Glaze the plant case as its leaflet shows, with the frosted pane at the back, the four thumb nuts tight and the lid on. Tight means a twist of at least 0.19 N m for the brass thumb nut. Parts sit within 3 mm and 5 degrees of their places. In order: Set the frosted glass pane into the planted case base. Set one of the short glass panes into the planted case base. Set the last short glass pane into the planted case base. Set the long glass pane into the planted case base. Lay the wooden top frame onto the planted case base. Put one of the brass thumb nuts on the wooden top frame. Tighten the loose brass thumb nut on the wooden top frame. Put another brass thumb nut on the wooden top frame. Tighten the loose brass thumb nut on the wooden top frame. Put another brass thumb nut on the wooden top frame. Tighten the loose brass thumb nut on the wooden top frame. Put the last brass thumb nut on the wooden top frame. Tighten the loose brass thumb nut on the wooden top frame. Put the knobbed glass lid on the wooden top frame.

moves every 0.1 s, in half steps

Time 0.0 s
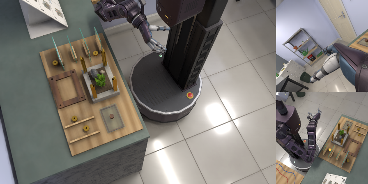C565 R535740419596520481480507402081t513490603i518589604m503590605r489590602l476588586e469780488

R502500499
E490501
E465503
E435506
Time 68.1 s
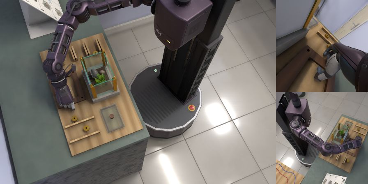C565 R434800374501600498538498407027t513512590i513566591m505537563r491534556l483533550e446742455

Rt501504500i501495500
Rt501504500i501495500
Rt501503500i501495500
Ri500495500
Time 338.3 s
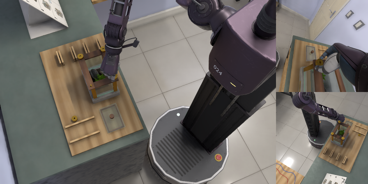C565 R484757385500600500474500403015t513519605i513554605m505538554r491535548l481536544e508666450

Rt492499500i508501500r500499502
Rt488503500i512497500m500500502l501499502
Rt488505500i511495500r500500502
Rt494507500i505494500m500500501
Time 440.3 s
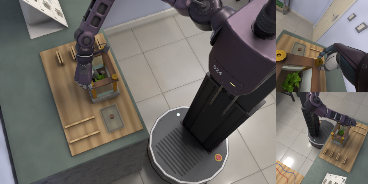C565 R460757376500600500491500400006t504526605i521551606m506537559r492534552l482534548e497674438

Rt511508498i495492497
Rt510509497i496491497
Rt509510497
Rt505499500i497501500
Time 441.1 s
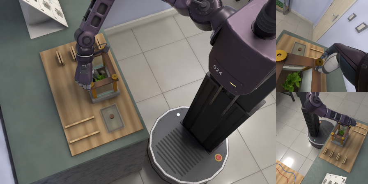C565 R461757376500600500491500400017t513518605i513557606m506537560r492534552l482534548e497674438

Rt487503500i512497500
Rt485507500i513494500
Rt491508499i508493499
Rt500510499i501491498
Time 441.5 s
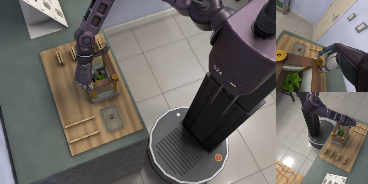C565 R460757376500600500491500400010t498523605i527553606m506537560r492534552l482534548e497674438

Rt507511499i495490498
Rt509510499i494489497
Rt509505500i494492498
hold
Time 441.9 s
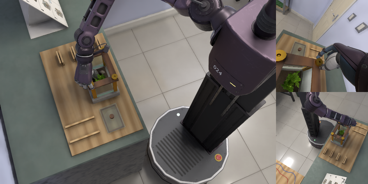C565 R460757376500600500491500400002t501529604i525549605m506537560r492534552l482534548e497674438

Rt509505499i494493497
Rt510506499i494493497
Rt511506498i494493496
Rt511507498i494492497
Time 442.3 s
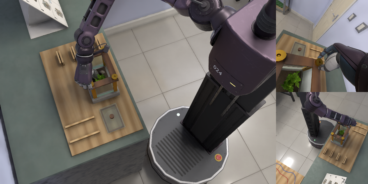C565 R460757376500600500491500400007t504525605i519552605m506537560r492534552l482534548e497674438

Rt510508497
Rt510510497i497491497
hold
Rt505498500i498503500
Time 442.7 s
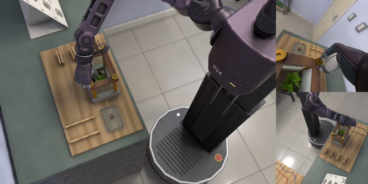C565 R460757376500600500491500400010t510523605i513552605m506537560r492534552l482534548e497674438

Rt504495500i499506500
Rt502495500
Rt496498500i504503500
Rt489502500i510499500
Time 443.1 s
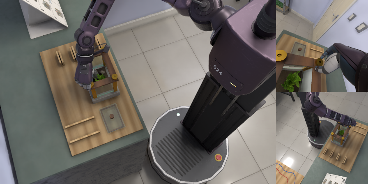C565 R461757376500600500491500400017t513518605i512558605m506537560r492534552l482534548e497674438

Rt486506500i514495500
Rt489508500i511493500
Rt497508500i504492499
Rt504510499i496490498
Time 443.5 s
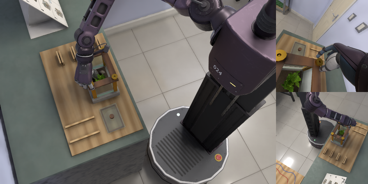C565 R460757376500600500491500400007t498525605i527551605m506537560r492534552l482534548e497674438

Rt508511499i493489497
Rt509506500i494491498
Rt509505500i495492498
Rt509505499
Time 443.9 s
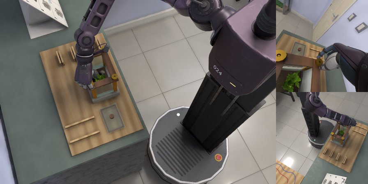C565 R460757376500600500491500400003t502527605i524550606m506537560r492534552l482534548e497674438

Rt509506499i494493497
Rt510506498i494492496
Rt511507498i494492496
Rt511508497i495492496
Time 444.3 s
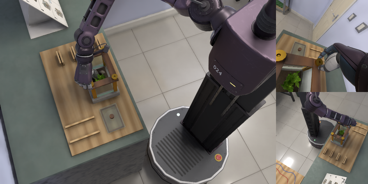C565 R460757376500600500491500400007t505524605i518552606m506537560r492534552l482534548e497674438

Rt510509497i496491497
Rt509510497
Rt505499500i498502500
Rt504496500i499504500
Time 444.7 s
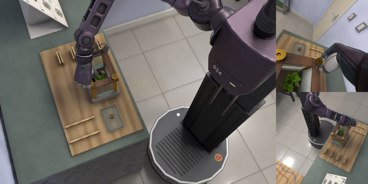C565 R460757376500600500491500400010t511522604i513553605m506537560r492534552l482534548e497674438

Rt504495500i499505500
Rt499497500i501504500
Rt492500500i508501500
Rt486504500i513497500
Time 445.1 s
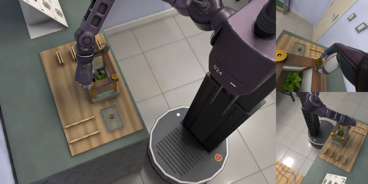C565 R461757376500600500491500400017t510518605i515558605m506537560r492534552l482534548e497674438

Rt486507500i513493500
Rt493508500i507492500
Rt501510500i499491499
Rt508511499i494489497
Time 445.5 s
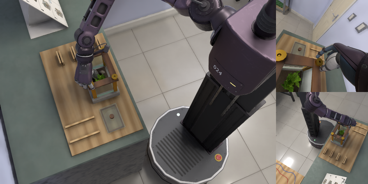C565 R460757376500600500491500400005t499526605i527550605m506537560r492534552l482534548e497674438

Rt508510499i493490497
Rt509505499i494492497
hold
Rt510505499i495493497
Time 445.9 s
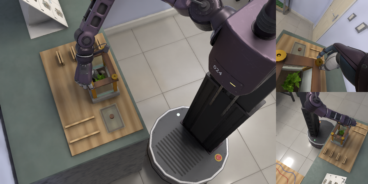C565 R460757376500600500491500400003t501528605i524550606m506537560r492534552l482534548e497674438

Rt510506499i494493497
Rt511506498
Rt511507498i495492497
Rt510508498i495491497
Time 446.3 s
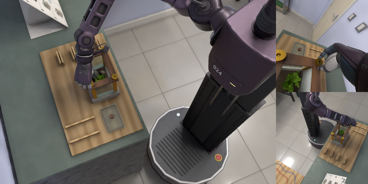C565 R460757376500600500491500400008t506524605i518552606m506537560r492534552l482534548e497674438

Rt510509498
hold
Rt505497500i499503500
Rt504495500i499506500
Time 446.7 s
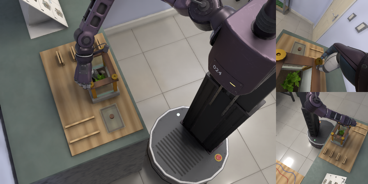C565 R460757376500600500491500400010t511522605i513553606m506537560r492534552l482534548e497674438

Rt502495500i500505500
Rt495498500i505503500
Rt488502500i511498500
Rt485506500i513494500
